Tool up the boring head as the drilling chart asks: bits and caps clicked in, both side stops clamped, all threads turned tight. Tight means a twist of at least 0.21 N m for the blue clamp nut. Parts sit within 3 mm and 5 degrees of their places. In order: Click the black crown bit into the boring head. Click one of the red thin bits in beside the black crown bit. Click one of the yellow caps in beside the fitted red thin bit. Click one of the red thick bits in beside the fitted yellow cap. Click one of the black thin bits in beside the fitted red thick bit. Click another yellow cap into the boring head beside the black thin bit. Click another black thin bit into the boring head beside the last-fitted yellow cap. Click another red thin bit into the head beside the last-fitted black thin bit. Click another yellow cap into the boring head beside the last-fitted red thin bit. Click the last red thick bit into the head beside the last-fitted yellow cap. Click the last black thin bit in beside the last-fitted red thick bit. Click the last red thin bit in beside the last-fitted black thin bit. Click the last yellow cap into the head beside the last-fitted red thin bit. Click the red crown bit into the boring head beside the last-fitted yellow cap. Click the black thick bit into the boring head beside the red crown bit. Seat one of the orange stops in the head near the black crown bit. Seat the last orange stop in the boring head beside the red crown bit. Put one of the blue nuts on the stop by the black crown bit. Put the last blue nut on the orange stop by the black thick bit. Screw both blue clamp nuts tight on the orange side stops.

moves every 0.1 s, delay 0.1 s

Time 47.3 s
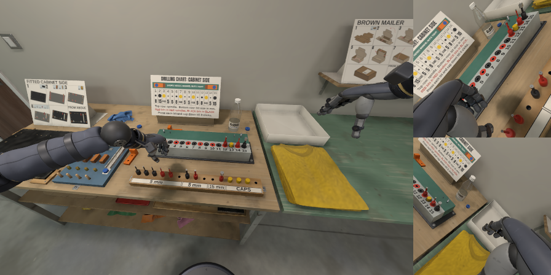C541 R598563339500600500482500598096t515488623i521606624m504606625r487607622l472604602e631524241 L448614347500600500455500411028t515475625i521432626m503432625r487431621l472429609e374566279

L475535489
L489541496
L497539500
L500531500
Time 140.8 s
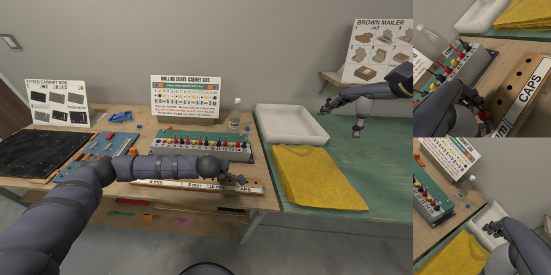C541 R598563339500600500482500598096t515488623i521606624m504606625r487607622l472604602e631524241 L515636336500600500455500411017t515470625i521438626m504437626r487437622l472434609e423586309

Li500502499m500506499r500506500l500505500
Lm500506500r500506500l500505500
Lt500499500m500506500r500506500l500505500
Lt500496499i500505499m501501499l500506500
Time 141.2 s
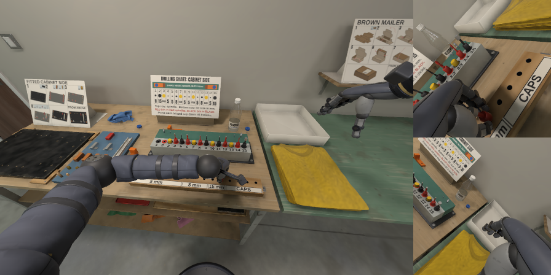C541 R598563339500600500482500598096t515488623i521606624m504606625r487607622l472604602e631524241 L515636336500600500455500411014t515471624i521441626m503444626r487444622l472441609e423586309

Lt501487497i499509498m501501498
Lt502482495i499511497m501502497
Lm500504498
L500492500i500511496m500506498r500501500l501501500
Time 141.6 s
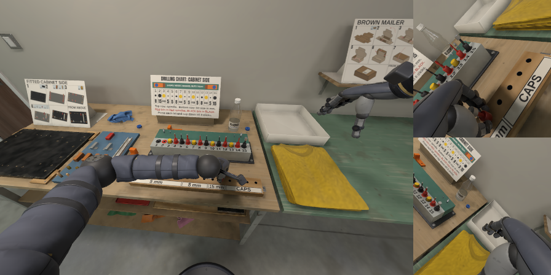C541 R598563339500600500482500598096t515488623i521606624m504606625r487607622l472604602e631524241 L515636336500600500455500411011t515469624i521442626m504444625r487449622l472446609e423586309

L500479500
L500464501i499512496
L500452500e499475508
L492453505t502482494i498513495e493472506
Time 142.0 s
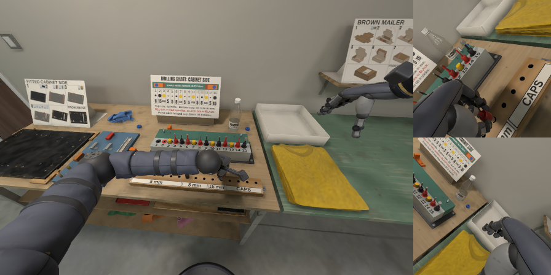C541 R598563339500600500482500598096t515488623i521606624m504606625r487607622l472604602e631524241 L515628336500600500455500411010t515469624i522442626m504445625r487449622l473447609e423583311

L478463515t502480493i499514495m501506497
L465477524t502478492i499515494
L458489529
L455496531
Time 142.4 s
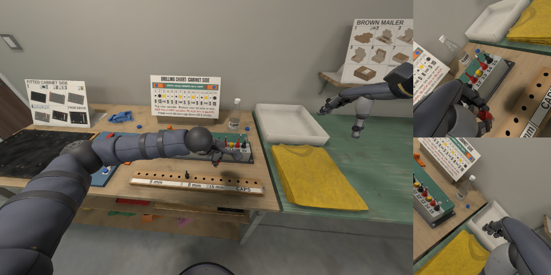C541 R598564339500600500482500598096t515488623i521606624m504606625r487607622l472604602e631524241 L507612342500600500455500411010t515468624i522442626m504445625r487450622l473447609e415574311

L454498531
L455499531
L455498531e474493486
L455498531e476493486
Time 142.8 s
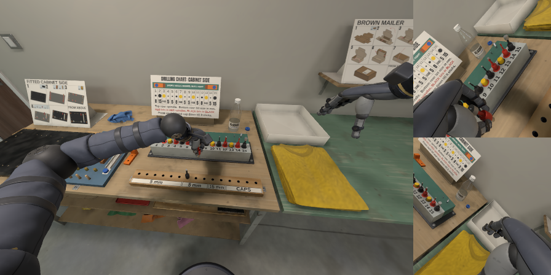C541 R598564339500600500482500598096t515488623i521606624m504606625r487607622l472604602e631524241 L488611355500600500455500411010t515468624i521442626m504444626r487450622l473447609e401572305

L454498531e480495487
L454499531e483497488
L455498531e487496491
L456498531
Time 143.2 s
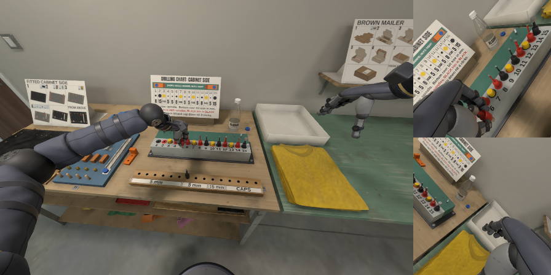C541 R598563339500600500482500598096t515488623i521606624m504606625r487607622l472604602e631524241 L468611368500600500455500411010t515468624i521442626m504444626r487450622l473447609e393570299

L455498531
L457502529
L463509525
L475516517
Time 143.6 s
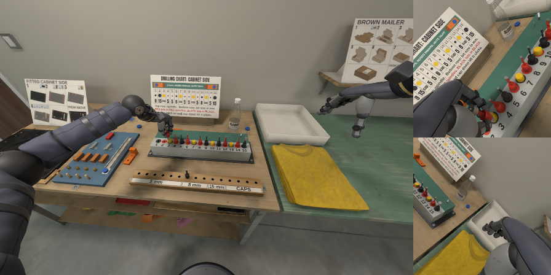C541 R598563339500600500482500598096t515488623i521606624m504606625r487607622l472604602e631524241 L449610382500600500455500411010t515468624i521442626m504444626r487450622l473447609e390569297

L489520508
L498516502
L500508500
hold
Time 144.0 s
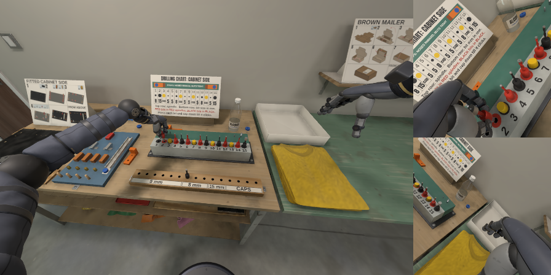C541 R598563339500600500482500598096t515488623i521606624m504606625r487607622l472604602e631524241 L443617386500600500455500411010t515468624i521442626m504444626r487450622l473447609e390572297

hold
hold
L501500499
L502501499
L501503499
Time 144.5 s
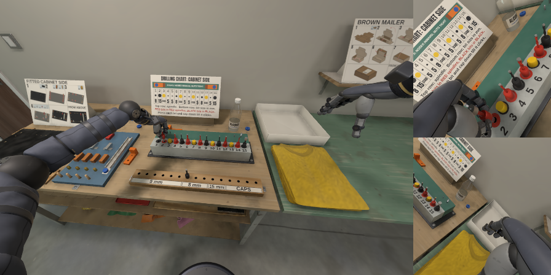C541 R598563339500600500482500598096t515488623i521606624m504606625r487607622l472604602e631524241 L443618386500600500455500411010t515468624i521442626m504444626r487450622l473447609e390572296

L500504500
L500505500
L500505500
hold
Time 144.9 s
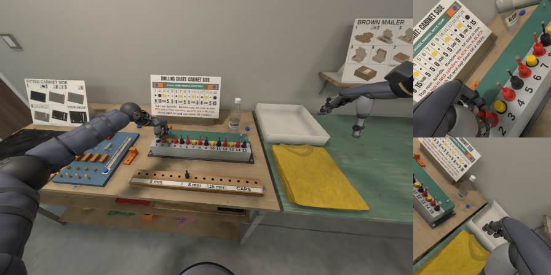C541 R598563339500600500482500598096t515488623i521606624m504606625r487607622l472604602e631524241 L443620386500600500455500411010t515468624i521442626m504444626r487450622l473447609e390573296

hold
hold
L500506499t503472489i498519492m500509495
L500512499t504471488i498520492m500510495
L500515499i499521491
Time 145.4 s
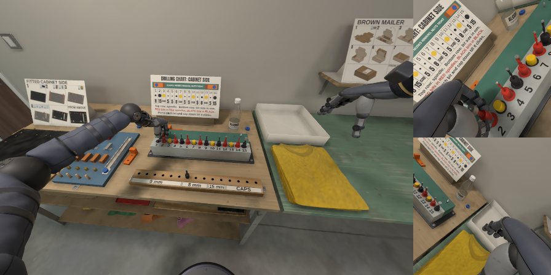C541 R598563339500600500482500598096t515488623i521606624m504606625r487607622l472604602e631524241 L443621386500600500455500411010t515468624i521442626m504445625r487450622l473447609e390574296

L499516500m501508496e501503500
L500516500
L500516500
L500513500t502470487
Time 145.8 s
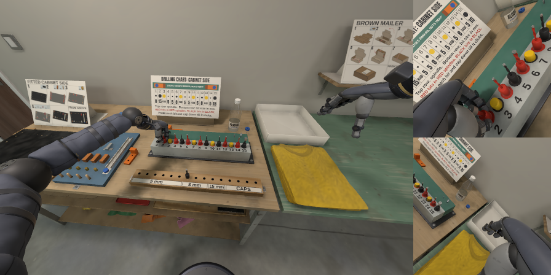C541 R598563339500600500482500598096t515488623i521606624m504606625r487607622l472604602e631524242 L443625387500600501455501411009t516468624i521442626m503446625r487450622l473447609e390575297

L500512500t503469487i499519492
L500508500
L500504500
L501501501
